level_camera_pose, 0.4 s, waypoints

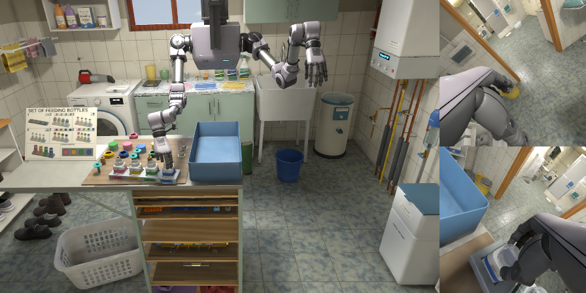R -275 759 1272, 1 100 0, 34 0 -94, 38, tips 15 19 124, 23 73 126, 5 72 126, -12 42 56, -28 40 51. L 387 379 1325, 0 100 0, 1 0 100, 96, tips 15 12 123, 26 -105 124, 5 -106 125, -16 -106 122, -40 -102 103. Base. Camera 851, -1 47 88, 100 3 0
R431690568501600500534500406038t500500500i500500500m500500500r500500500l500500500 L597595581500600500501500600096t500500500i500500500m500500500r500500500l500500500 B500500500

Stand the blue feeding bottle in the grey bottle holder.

R431690568501600500534500406042t500498500i500502500m500502500
